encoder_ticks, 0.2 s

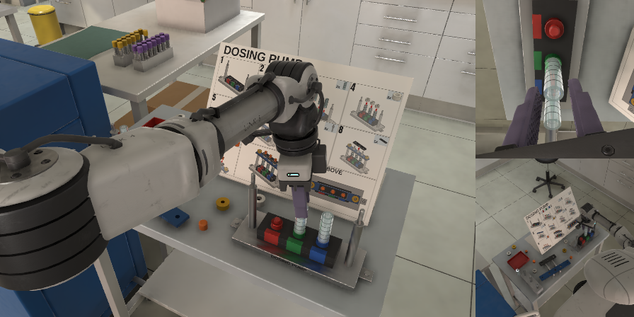R joints 91 99 -96 89 89 -82 70, 631 -451 117, 3 -17 -99, 95 30 -2, 29. Torso joints 684. Base. Camera 167 -597 579, 68 41 -61, 50 -86 -1
3085,3173,957,3056,3065,1116,2848,29,684,0,0,2048

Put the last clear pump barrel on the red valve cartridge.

3089,3196,990,3075,3092,1088,2835,36,685,0,0,2048
